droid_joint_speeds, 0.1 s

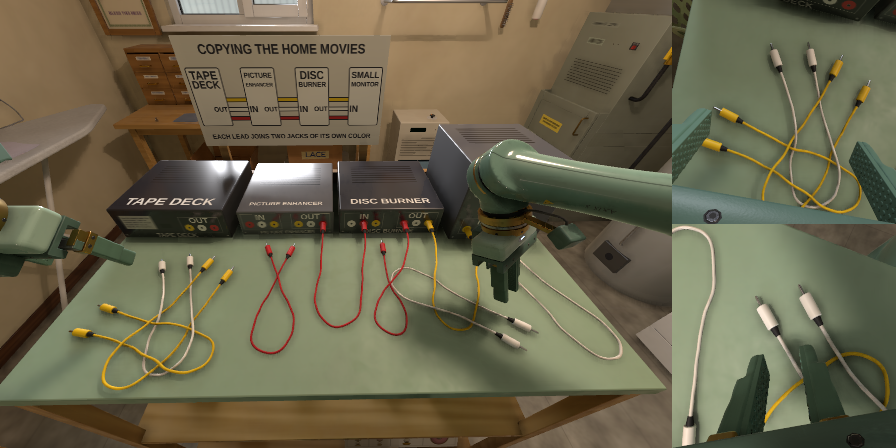R joints 102 49 -97 103 149 -138 -110, 438 -295 74, -32 -26 -91, -61 79 -1, 26. L joints 136 88 -110 134 -127 98 -164, 426 366 171, 43 -1 -90, -1 -100 1, 110. Torso joints 270. Base. Head 0 41. Camera 179 0 453, 75 0 -66, 0 -100 0

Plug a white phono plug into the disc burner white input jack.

[0.05, 0.18, -0.17, 0.43, -0.40, 0.06, -0.75, 0.77, 0.00, 0.00, 0.00, 0.00, 0.00, 0.00, 0.00, 0.00, 0.000, 0.000, 0.000, 0.00, 0.00, 0.00]
